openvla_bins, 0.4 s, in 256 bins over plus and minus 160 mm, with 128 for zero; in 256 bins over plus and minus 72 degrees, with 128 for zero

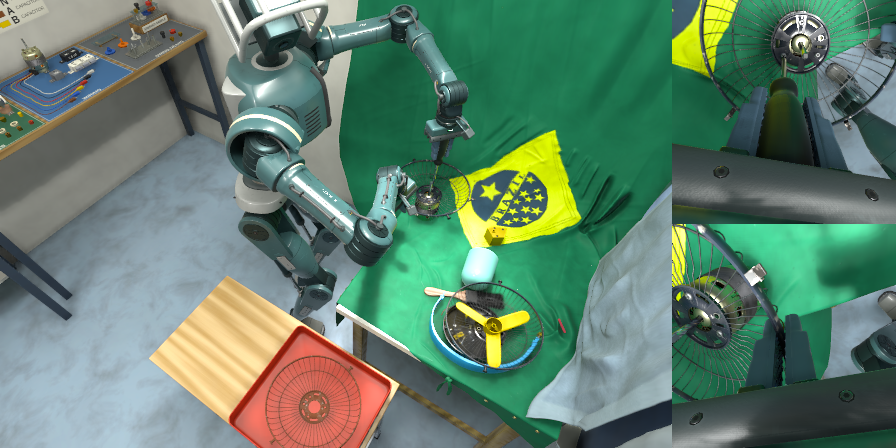R 218 -52 1273, 34 36 87, -69 72 -3, 5. L 320 -216 1230, 3 63 78, -96 23 -15, 29. Base. Camera 1820, -4 -62 -78

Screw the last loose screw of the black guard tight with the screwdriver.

128 128 128 128 128 128 0 128 128 128 125 70 56 0 128 128 128
